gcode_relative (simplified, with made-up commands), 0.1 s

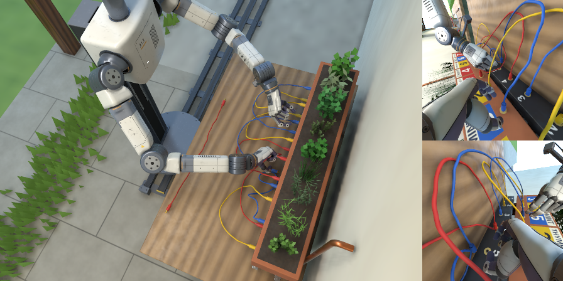R 699 -205 58, 69 -3 -72, 4 100 -1, 16, tips 17 25 107, 17 69 108, 6 43 74, -10 40 66, -21 39 60. L 714 -21 163, 84 1 -54, 12 97 19, 45, tips 15 -16 124, 23 -76 125, 6 -77 125, -10 -40 65, -22 -39 60. Base. Camera 746 -736 1422, -23 37 -90, 94 32 -10

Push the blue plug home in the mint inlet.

T1 G91 G1 X0.0 Y0.0 Z0.0 A0.0 B0.0 C0.0 S15.7
T2 G91 G1 X-0.5 Y0.4 Z0.3 A1.6 B-1.9 C-0.3 S28.7
T2 M100 (thumb) 0.0 -2.1 0.0
